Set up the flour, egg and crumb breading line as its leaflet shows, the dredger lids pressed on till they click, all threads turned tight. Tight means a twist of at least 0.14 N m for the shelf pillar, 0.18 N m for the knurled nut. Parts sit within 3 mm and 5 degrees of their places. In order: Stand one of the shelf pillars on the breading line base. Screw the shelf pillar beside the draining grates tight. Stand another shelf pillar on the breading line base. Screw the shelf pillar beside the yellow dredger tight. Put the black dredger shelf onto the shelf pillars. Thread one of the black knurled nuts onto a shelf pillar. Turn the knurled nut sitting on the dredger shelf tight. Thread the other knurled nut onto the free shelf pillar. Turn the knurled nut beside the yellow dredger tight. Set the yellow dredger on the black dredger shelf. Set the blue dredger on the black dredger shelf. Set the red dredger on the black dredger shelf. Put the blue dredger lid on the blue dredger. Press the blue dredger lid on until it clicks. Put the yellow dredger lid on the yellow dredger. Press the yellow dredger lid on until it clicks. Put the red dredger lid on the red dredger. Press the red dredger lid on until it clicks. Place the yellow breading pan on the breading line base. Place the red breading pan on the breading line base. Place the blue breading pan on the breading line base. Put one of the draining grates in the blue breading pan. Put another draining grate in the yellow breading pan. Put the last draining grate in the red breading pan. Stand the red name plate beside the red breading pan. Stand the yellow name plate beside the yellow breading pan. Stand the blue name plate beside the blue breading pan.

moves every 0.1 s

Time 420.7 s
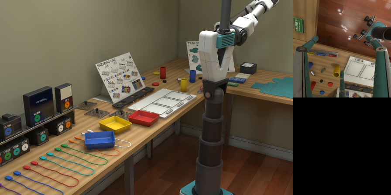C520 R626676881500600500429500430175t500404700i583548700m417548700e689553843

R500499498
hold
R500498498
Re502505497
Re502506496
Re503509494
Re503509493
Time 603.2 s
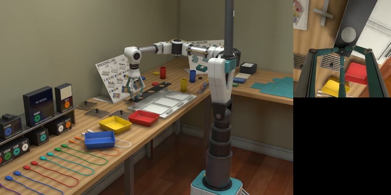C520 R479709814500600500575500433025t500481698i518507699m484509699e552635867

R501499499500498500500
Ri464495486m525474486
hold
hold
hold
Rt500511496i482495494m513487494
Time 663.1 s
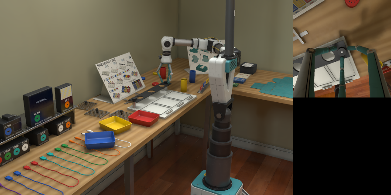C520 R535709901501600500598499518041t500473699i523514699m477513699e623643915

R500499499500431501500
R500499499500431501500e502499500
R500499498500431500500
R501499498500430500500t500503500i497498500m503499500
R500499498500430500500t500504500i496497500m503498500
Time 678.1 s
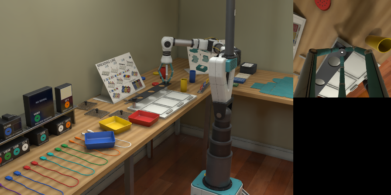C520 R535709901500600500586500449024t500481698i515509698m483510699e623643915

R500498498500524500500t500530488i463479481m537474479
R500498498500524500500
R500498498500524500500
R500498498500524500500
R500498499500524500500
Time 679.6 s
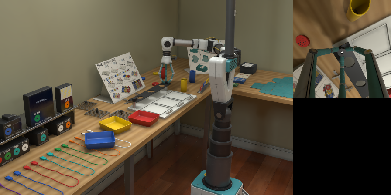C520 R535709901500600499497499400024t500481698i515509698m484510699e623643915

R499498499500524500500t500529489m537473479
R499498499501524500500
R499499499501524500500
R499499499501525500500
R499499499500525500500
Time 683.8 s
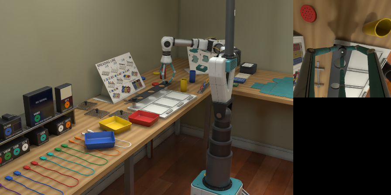C520 R535709902500600499561499421040t500474699i523513699m477513699e623643915

R501498498500431500500
R500499498500431500500
R500499499500431501500
R500499499500431501500
R500498499500431501500e501498500
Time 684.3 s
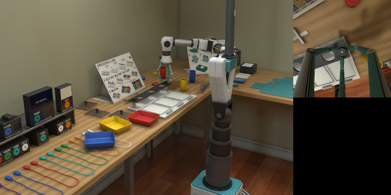C520 R535709901500600499598500519040t500474699i523513699m477513699e622643915

R500499498500431501500
R500498498500431500500
R501499498500431500500t500501500m501500500
R501499499500430500500t500504500i495497500m506497500
R501499499500432500500i492495500m508495500
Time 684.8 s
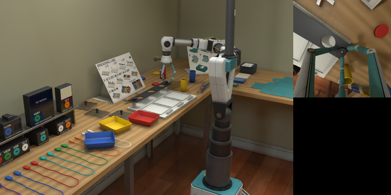C520 R535709901501600500537500593037t500475699i522513699m478513699e622643915

R501498499500448500500t500504500i497498500m503498500
Rt500504500i497498500m503498500
R500499498500489500500t500502500i496498499m504498499
R500499498t500513496i480489493m520488493
Rt500525490i466481484m534481484
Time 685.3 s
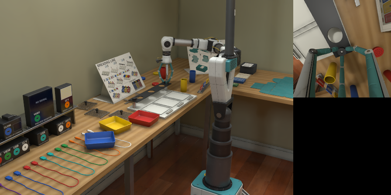C520 R535709901501600500492500600027t500479699i517509699m483509699e622643915

Rt500530488i461478480m540478480
Rt500528489m539479480
R500498499500503500500t500526490
R500498499500510500500
R500498499500517500500
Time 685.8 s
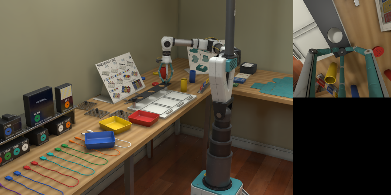C520 R535709901501600500496500600024t500482698i516509699m484509699e622643915

R500499499500522500500e503498501
R501499499500524500500
R501499499500525500500
R500498499501525500500i461479480m540479480
R500499499501524500500
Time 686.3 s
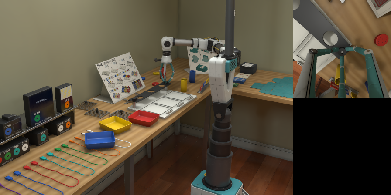C520 R535709901501600499526501597024t500482698i516509699m484509699e623642915

R500499499501524500500
R500499499500524500500
R501499499500524500500
R501499499500524500500
R501499499500524500500
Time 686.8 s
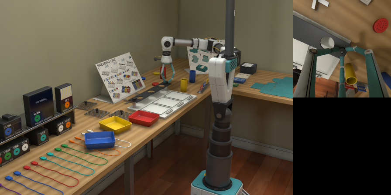C520 R535709901500600499560500580024t500482698i516509699m484509699e623643915

R500498499500525500500m541480479
R500498499500525500500
R500499499501524500500
R501499499501524500500i460479479
R501499499501524500500
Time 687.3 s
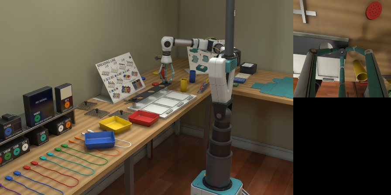C520 R535709901500600500584500554024t500482698i516509699m484510699e623643915

R501499499500524500500
R500499499500524500500
R500499499500524500500i459479479m542480478e501498500
R500499499500525500500
R501498498500524500500
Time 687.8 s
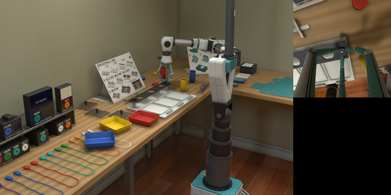C520 R535709901500600500598500521024t500482697i516510699m484510699e623643915

R501499498500524500500
R501499498500524500500
R500499499500524500500
R500498499500524500500
R500499499500524500500
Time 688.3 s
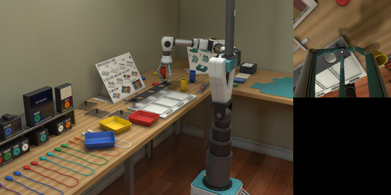C520 R535709901500600499599500486024t500482697i516510699m484510699e623643915

R501499498500525500500i458480479
R501499498501525500500
R501498498501524499500
R500499498500524499500
R500499498500524500500
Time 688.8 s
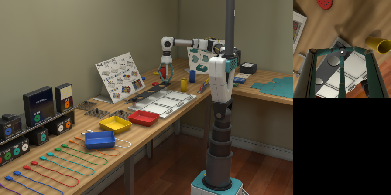C520 R535709901501600500588499452024t500482697i516510699m484510699e623643915

R501499499500524500500
R501498498500524500500t500525491i459480479m543480478
R500499498500524500500i458480478
R500499498500524500500e501498500
R501499499500524500500i459481479m542481478
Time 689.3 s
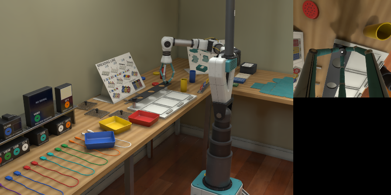C520 R535709901500600499566499425024t500482697i516510699m484510699e623643915

R501498499500524500500
R501499499500525500500
R500499498501525500500i458480478m543481478
R500499498501524500500
R500499498500524500500t500524491i458481479
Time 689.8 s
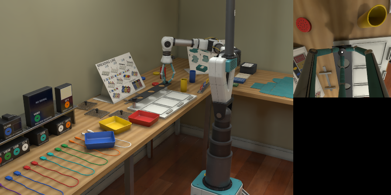C520 R535709901500600500538500408024t500482697i516510699m484510699e623643915

R500499498500524500500
R500499498500524500500
R500499498500524500500
R500499498500524500500
R500499498500524500500
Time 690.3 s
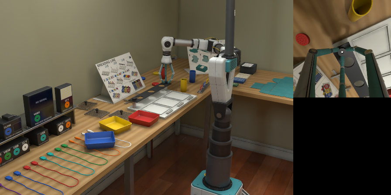C520 R535709901500600499500499400025t500482697i516510699m484510699e623643915

R500499498500524499500
R500499498500524499500
R500499498500524500500
R501499498501525500500
R501499498501525500500e501498500
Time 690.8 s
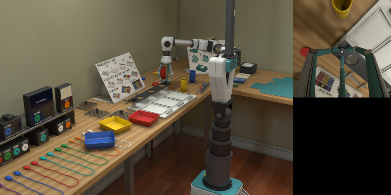C520 R535709901500600499469499405025t500482697i516510699m484510699e623644915

R500499498500524500500
R500499499500524500500
R500499499500524500500
R500499498500524500500
R500499498500524500500
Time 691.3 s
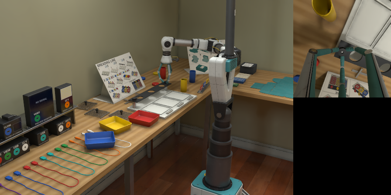C520 R535709901500600499438500422025t500482697i516510699m484510699e623643915

R500499498500524500500
R500499498500524500500t500523492i457481478m543481477
R500499499500524500500
R500499499500524500500
R500499499501522500500
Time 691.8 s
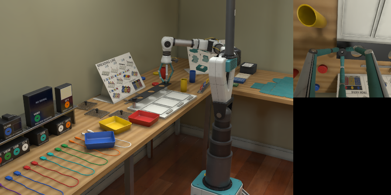C520 R535709901500600499415500448025t500482698i516510699m484510699e623644915

hold
R500499498500507500500
hold
hold
hold
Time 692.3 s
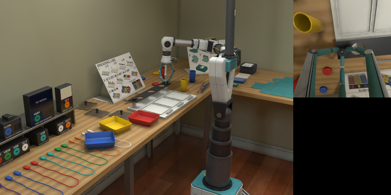C520 R535709901500600499407500463025t500482698i516510699m484510699e623644915

Rt500514496i473489489m528488489
Rt500502500i495498499m505498499
Rt500499500i501500500m499500500
Rt500499500i501501500m499501500
Rt500499500i501501500m499501500
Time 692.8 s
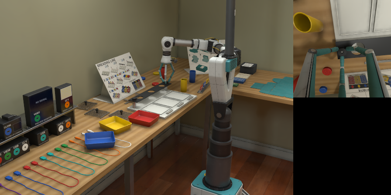C520 R535709901500600499407500462030t500479698i518511699m482511699e623644915

Rt500498500i501501500m499501500
Rt500497500i503502500m498502500
Ri502502500
Rt500498500i503502500m497502500
Rt500498501i502501500m497501500
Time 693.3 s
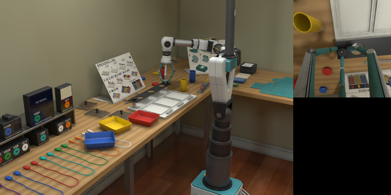C520 R535709901500600499407500462037t500476698i522513699m479513699e623644915

R500498499501492500500t500498501
R500498499501471500500t500498501i501500500
R501498499500451500500e500497500
R501498499500437500500t500499500
R501498499500433500500
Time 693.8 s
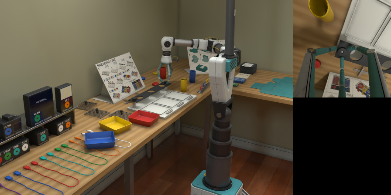C520 R535709901500600499433500426040t500474699i523514699m477514699e623643915

R500498498500431500500
R500498498500431500500
R500499498500431500500
R501499499500431501500
R501499499500430501500e503498501
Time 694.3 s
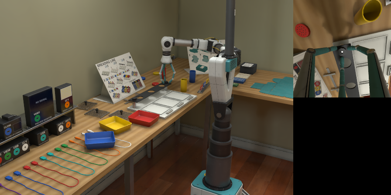C520 R535709901500600499535499406041t500473699i523514699m477514699e622643915

R500499499500430501500
R500498499500431500500
R500498498500431500500
R501498498500431500500
R501499498500431500500
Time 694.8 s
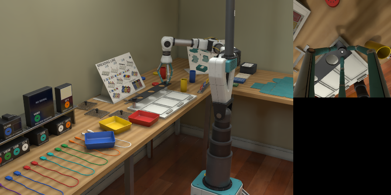C520 R535709901500600499595499469041t500473699i523514699m477514699e623643915

R500499499500431501500
R500499499500431501500e502498500
R500499499500431501500
R501498498500431500500
R501499498500430500500
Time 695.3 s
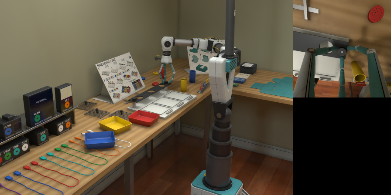C520 R535709901500600500571500571041t500473699i523514699m477514699e623642915

R500499499500430500500t500504500i497498500m504498500
R500499499500431500500i496497500m504497500
R500498499500439500500t500504500m504497500
R500498498500460500500t500504500i496498500m504497500
R500499498500480500500t500504500i496498500m504498500
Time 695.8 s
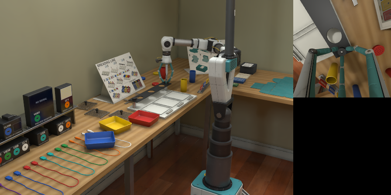C520 R535709901501600500495500600030t500479699i518511699m482510700e622643915

R501499498t500501500i499500500m501500500
Rt500509497i488492496m513493496
Rt500521492i473484488m527484488
Rt500529489i464479482m536479482
Rt500527490m534480483
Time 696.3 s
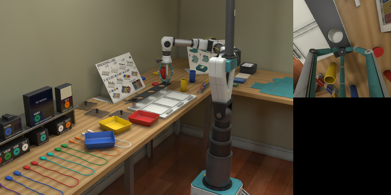C520 R535709901501600500492500600025t500482698i517511699m485509699e622643915

R500498499500503500500t500526490
R500498499500510500500
R500498499500518500500i466478483e501498500
R500499498500523500500
R500499498500524500500t500526490i465477482m534479482
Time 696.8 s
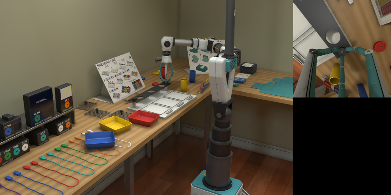C520 R535709901501600499509500600025t500482698i516511699m485509699e622642915

R500499499500524500500
R500499499500524500500
R500499499501524500500t500527489i464477481m535479482
R500499499501524500500
R500499498501524500500
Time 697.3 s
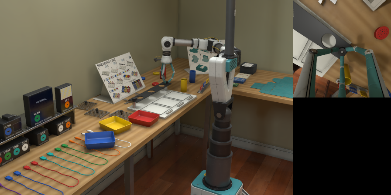C520 R535709901501600500546500589024t500482698i516510699m485509699e622643915

R500498498500525500500t500529489i462476480m537478481
R500498499500525500500
R500498499500524500500
R500499499500524500500
R500499499500524500500
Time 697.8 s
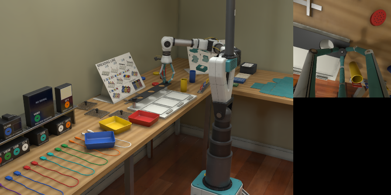C520 R535709901501600499574500567024t500482698i516511699m485509699e622643915

R500499499500524500500
R500499499501524500500e503498501
R500499499501524500500t500528489i463475479m538478480
R500498499501524500500
R500498499500524500500
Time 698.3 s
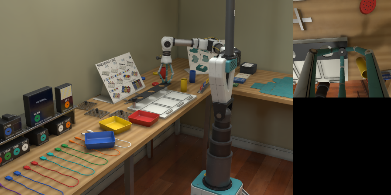C520 R535709901500600500593500538024t500482698i516510699m485509699e623643915

R500498499500525500500
R500499499500525500500
R500499499500524500500
R500499499500524500500
R500499499500524500500
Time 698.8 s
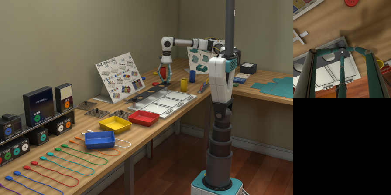C520 R535709901500600499600500503024t500482698i516510699m485509699e623643915

R500499499500524500500
R500499499501524500500
R500499499501524500500i462474479
R500499499501524500500
R500499499500524500500
